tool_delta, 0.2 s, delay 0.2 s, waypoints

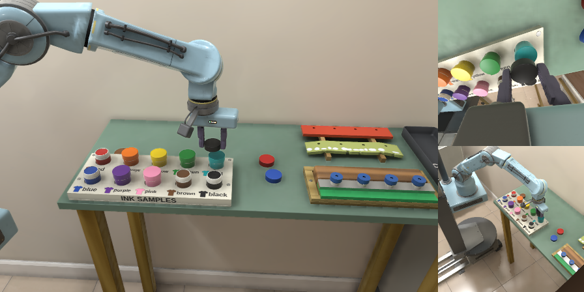R -35 444 671, 0 100 1, 99 0 -15, 39. Base. Camera 535, 0 56 83, 100 0 0

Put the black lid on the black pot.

R439513508499500500496
